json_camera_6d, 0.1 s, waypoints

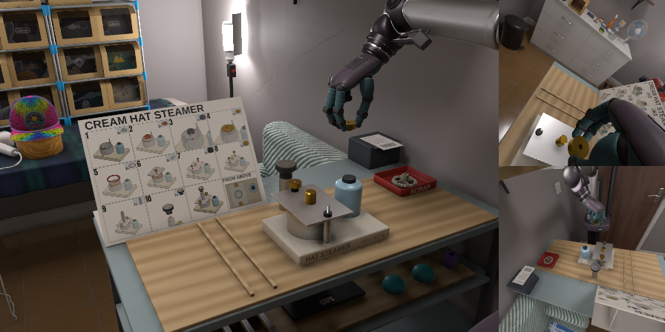R 204 -89 934, 3 91 40, -95 15 -27, 21, tips 15 28 124, 24 63 125, 6 65 125, -10 43 56, -22 42 51. Base. Camera 586, -2 -92 -40
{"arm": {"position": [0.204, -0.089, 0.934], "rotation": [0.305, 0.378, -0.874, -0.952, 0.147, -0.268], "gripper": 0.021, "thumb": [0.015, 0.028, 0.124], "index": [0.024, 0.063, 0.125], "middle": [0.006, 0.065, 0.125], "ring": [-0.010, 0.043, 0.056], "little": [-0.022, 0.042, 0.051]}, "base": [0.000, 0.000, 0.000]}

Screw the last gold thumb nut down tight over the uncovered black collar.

{"arm": {"position": [0.179, -0.059, 0.913], "rotation": [0.598, 0.304, -0.741, -0.801, 0.256, -0.541], "gripper": 0.006, "thumb": [0.017, 0.046, 0.118], "index": [0.023, 0.056, 0.123], "middle": [0.006, 0.057, 0.121], "ring": [-0.010, 0.042, 0.056], "little": [-0.021, 0.041, 0.052]}, "base": [0.001, 0.000, 0.000]}
